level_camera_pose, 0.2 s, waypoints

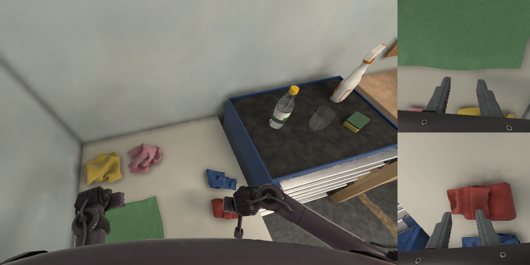R 144 780 182, 2 99 14, -99 0 13, 35. L -327 759 193, -9 98 19, -97 -4 -26, 38. Base. Head 0 54. Camera 1643, 0 81 58, 100 0 0
R536695296502599514401500513035 L418690298491598519403496474038 B500500500 E500500

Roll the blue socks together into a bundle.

R536694296502599514401500513035
